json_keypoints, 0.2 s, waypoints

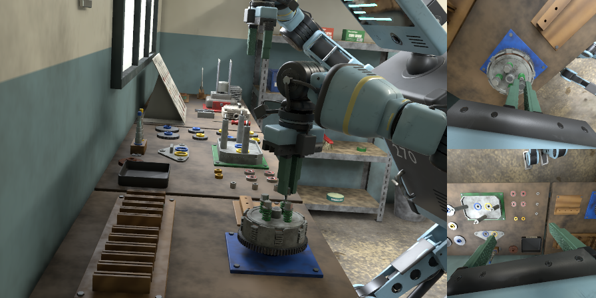R 458 -295 362, 0 0 -100, 0 100 0, 110. L 544 186 136, 1 -1 -100, -96 -30 0, 12. Base. Camera 946 1064 434, -28 -93 -24, -96 27 8
{"right": {"points": [457.8, -295.1, 482.1, 457.9, -360.1, 362.1, 457.9, -230.1, 362.1]}, "left": {"points": [542.9, 188.2, 256.1, 528.6, 181.8, 136.0, 558.9, 191.2, 136.1]}, "base": [0.0, 0.0, 0.000]}

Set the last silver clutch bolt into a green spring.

{"right": {"points": [458.2, -295.6, 481.1, 458.2, -360.6, 361.1, 458.2, -230.6, 361.1]}, "left": {"points": [543.3, 186.8, 246.0, 534.6, 182.1, 126.0, 553.7, 188.0, 126.0]}, "base": [-0.1, 0.3, 0.001]}
